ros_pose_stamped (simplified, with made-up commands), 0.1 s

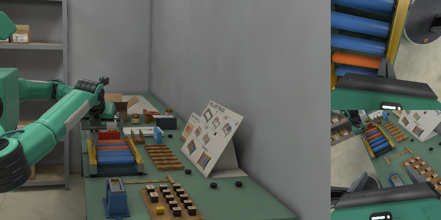R 463 -180 285, 25 71 -66, 94 -33 0, 110. L 448 277 92, 0 0 -100, -100 -1 0, 3. Base. Camera 380 -1532 600, 21 96 -19, 98 -21 3
right_pose: {position: {x: 0.4629, y: -0.1801, z: 0.2848}, orientation: {x: -0.743, y: -0.526, z: -0.339, w: 0.238}}
right_gripper: {position: 0.1100}
left_pose: {position: {x: 0.4484, y: 0.2768, z: 0.0920}, orientation: {x: -0.712, y: 0.702, z: 0.000, w: 0.002}}
left_gripper: {position: 0.0026}
base: {forward: 0.0000, left: 0.0000, turn_left: 0.000}

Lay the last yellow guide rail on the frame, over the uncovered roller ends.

right_pose: {position: {x: 0.4629, y: -0.1800, z: 0.2848}, orientation: {x: -0.743, y: -0.526, z: -0.339, w: 0.238}}
left_pose: {position: {x: 0.4477, y: 0.2769, z: 0.0910}, orientation: {x: -0.712, y: 0.702, z: 0.000, w: 0.002}}
left_gripper: {position: 0.0216}
base: {forward: 0.0001, left: -0.0001, turn_left: 0.000}
